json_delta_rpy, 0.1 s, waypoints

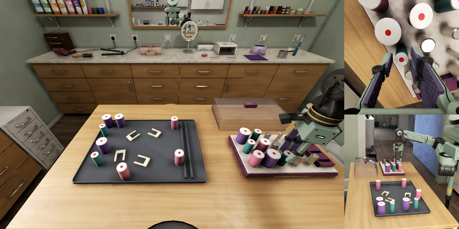R 516 -386 95, 0 0 -100, 92 -38 0, 33. Base. Camera 242 1 473, 78 1 -63, 1 -100 0

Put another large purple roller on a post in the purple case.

{"arm": {"position": {"x": -0.3, "y": 20.0, "z": 30.0}, "rotation": {"roll": -0.2, "pitch": -0.2, "yaw": 0.0}, "grip": 0.43}, "base": {"forward": -0.4, "left": 0.2, "turn_left": 0.0}}
